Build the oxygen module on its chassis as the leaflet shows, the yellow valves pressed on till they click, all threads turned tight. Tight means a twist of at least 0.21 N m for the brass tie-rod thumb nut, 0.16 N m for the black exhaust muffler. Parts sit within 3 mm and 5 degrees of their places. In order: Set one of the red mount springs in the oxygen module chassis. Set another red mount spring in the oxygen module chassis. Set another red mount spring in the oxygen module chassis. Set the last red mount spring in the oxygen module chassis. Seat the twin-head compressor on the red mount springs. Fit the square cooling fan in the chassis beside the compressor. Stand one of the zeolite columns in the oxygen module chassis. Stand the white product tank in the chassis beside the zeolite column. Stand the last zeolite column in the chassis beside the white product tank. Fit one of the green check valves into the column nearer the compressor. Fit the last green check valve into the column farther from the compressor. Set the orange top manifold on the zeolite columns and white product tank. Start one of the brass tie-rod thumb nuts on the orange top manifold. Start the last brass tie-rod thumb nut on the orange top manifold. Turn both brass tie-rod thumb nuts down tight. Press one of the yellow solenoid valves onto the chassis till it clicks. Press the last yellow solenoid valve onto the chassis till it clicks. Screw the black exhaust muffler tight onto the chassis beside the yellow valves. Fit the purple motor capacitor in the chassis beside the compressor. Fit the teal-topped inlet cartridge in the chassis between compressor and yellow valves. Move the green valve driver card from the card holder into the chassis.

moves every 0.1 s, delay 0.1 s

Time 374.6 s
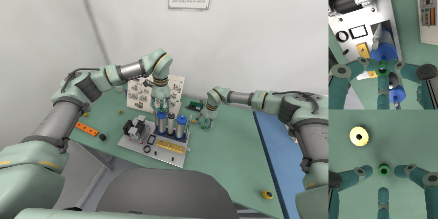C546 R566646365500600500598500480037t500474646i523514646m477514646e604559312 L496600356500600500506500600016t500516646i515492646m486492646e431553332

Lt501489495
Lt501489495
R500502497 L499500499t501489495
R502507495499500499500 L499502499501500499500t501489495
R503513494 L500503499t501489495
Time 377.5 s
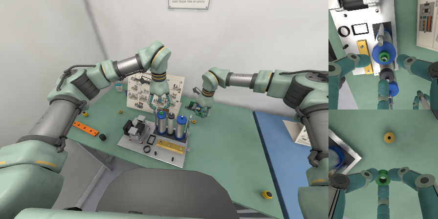C546 R549618365500600500600500499016t500483646i514508646m487508646e595540316 L492591357500600501484499599060t500539646i532481646m468482646e426548331

R447461494500491500500 L443500502500468500500t500503500
R451461484499492500500 L442515502500469500500
R459462471500492500500 L443523502500469500500e455518483
R470469461500492500500 L445526502499469500500
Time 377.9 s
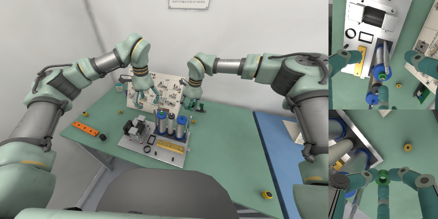C546 R531603362500600500600500510016t500483646i514508646m487508646e585531319 L472592358500600501446500584071t500544646i538478646m462479646e409552325

R482481455500493500500 L447527501500468500500
R492495462500494500500 L448527502500468500500
R497509475500496500500t500512494i487491493m514490492 L447527502500468500500
R499514488499497500500 L446527503500469500500
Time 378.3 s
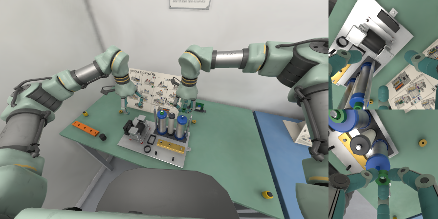C546 R524597348501600501598499519016t500483646i514508646m487508646e586527318 L451602359501600501416500555071t500544646i538478646m462479646e394560317

L446527503500469500500
R500503499 L446527503500469500500
L446526503500468500500
R501499498 L446526502500468501500
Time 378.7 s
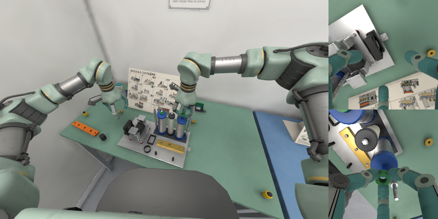C546 R523601346501600499598499520016t500483646i514508646m487508646e586529318 L430613361501600500401501517071t500544646i538478646m462479646e383567306

L447526502500469501500
L447527502500469500500
L447527502500469500500
L447527502500468500500
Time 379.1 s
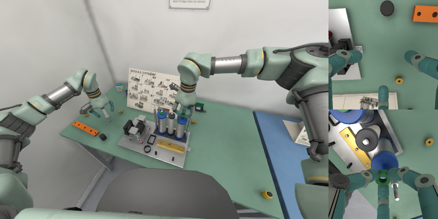C546 R523601346501600499598499520016t500483646i514508646m487508646e587529318 L410623362501600500403501476071t500544646i538478646m462478646e377573298

L446526502500468501500
L446526502500468501500
L446526502500469501500
L448526502500469500500
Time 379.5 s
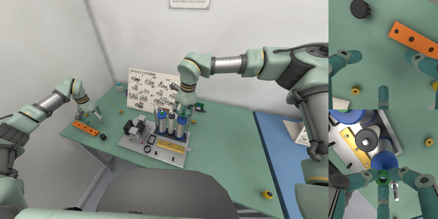C546 R523601346501600499598499520016t500483646i514508646m487508646e587529318 L389634364501600500421500438071t500544646i538478646m462478646e375577294

L450525502501470500500
Ri487490492m513489491 L455523502501473501500
L462518502500478501500
L475512501500485501500
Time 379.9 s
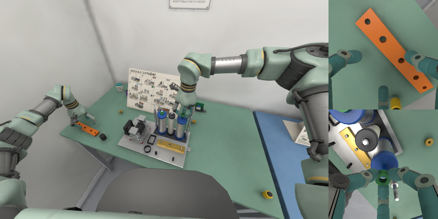C546 R524601346501600499598499520016t500483646i514508646m487508646e587529318 L371644365501600500450501414071t500544646i538478646m462478646e377580294

Rm512490492 L488504500
L497500498501497501500
hold
hold
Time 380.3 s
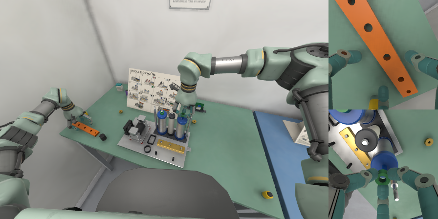C546 R524601346501600499598499520016t500483646i514507646m487507646e587529318 L366646365500600500459500409071t500544646i538478646m462478646e377581295

hold
hold
L502498499
R503500499 L503497499
L503497499
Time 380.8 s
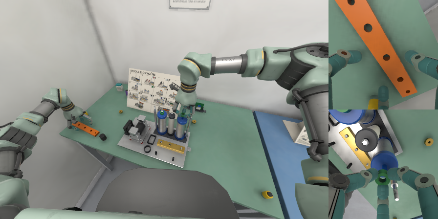C546 R524601346501600499598499520016t500483646i514507646m487507646e587529318 L366646365500600500459500409071t500544646i538478646m462478646e377581295

hold
hold
hold
R501499500501500501500i488492493m511491493 L502504498
R501500501 L502510497
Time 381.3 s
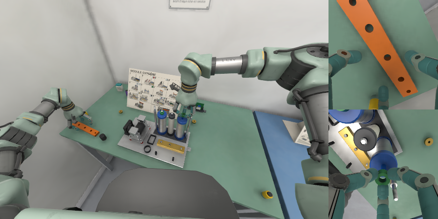C546 R524601347501600500598499520016t500483646i514507646m487507646e587529318 L366646365500600500459501409071t500544646i538478646m462478646e378581295

R501501500i489492494m510491494 L502515496499500500500
R501502499t500512494 L502515497t500496500i497502500m504502500
R501504499 L502513498t500488500i490506500m510506500
R501506499m510491494 L501509499m510506500
